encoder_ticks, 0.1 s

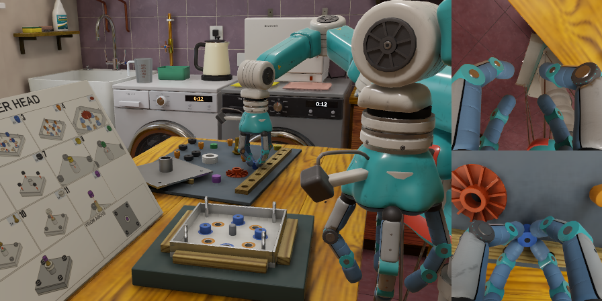R joints 110 114 -116 134 -85 73 17, 298 -439 33, 1 0 -100, -94 -33 -1, 14, tips 0 -13 122, 14 0 122, 0 15 123, -14 0 122. L joints 137 83 -123 122 -62 73 23, 379 302 146, 1 0 -100, 88 -47 1, 38, tips 0 25 123, 25 0 123, 0 -26 123, -25 0 123. Torso joints 331. Base. Camera 606 666 383, -20 -94 -27, -98 21 -1
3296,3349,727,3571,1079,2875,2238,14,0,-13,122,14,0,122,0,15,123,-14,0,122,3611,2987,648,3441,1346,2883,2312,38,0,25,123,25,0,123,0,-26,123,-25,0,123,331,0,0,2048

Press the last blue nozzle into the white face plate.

3305,3355,742,3570,1094,2896,2234,0,0,8,108,-15,0,100,0,-15,100,15,0,101,3611,2988,648,3441,1346,2883,2312,38,0,25,123,26,0,123,0,-26,123,-26,0,123,331,0,0,2048
